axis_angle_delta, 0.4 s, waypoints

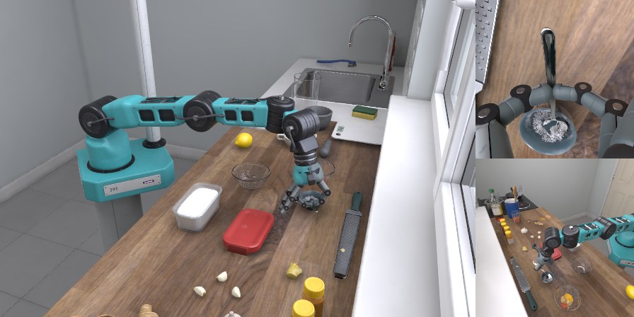R 602 450 44, 28 6 -96, -34 -93 -15, 0, tips 0 -9 108, 19 83 111, 0 4 109, -19 81 112. Camera 1345 -89 674, -81 35 -47, 40 92 -1

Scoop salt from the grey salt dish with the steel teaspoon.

position: -0.1 -1.5 0.7; rotation: 0.44 0.55 -0.71 12.4; thumb: 0.0 0.3 -0.1; index: 0.0 0.0 0.0; middle: 0.0 -0.6 -0.3; ring: 0.0 0.0 0.0
